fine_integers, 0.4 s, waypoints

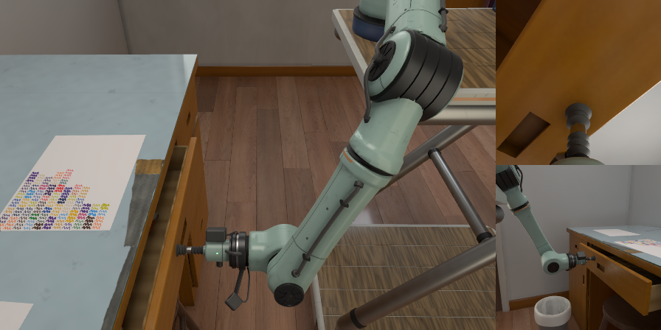R 707 363 712, 100 0 0, 0 82 58, 0. Camera 560 835 1280, 2 -79 -61, -100 -2 -1
70682,36284,71242,4805,15145,4803,0

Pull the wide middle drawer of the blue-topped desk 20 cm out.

61963,36348,71140,4803,15139,4785,0
